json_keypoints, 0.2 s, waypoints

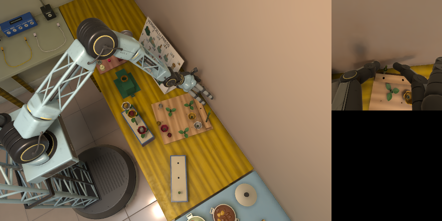R 939 24 189, 71 -14 -69, -14 -99 5, 34, tips 0 -30 176, 30 124 157, 0 27 178, -30 124 157. Base. Camera 468 -498 1401, 16 36 -92, 87 -49 -4
{"arm": {"points": [853.9, 40.3, 272.6, 942.6, 50.5, 188.1, 935.0, -2.6, 190.7], "thumb": [0.0, -29.8, 175.7], "index": [30.3, 124.3, 157.4], "middle": [0.0, 27.2, 178.0], "ring": [-30.3, 124.3, 157.4]}, "base": [0.0, 0.0, 0.000]}

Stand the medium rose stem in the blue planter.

{"arm": {"points": [854.0, 40.4, 240.3, 942.2, 46.7, 156.1, 935.7, 1.5, 158.3], "thumb": [0.0, -24.7, 175.7], "index": [30.3, 124.7, 157.2], "middle": [0.0, 22.2, 178.0], "ring": [-30.3, 124.7, 157.2]}, "base": [-0.1, 0.0, 0.000]}
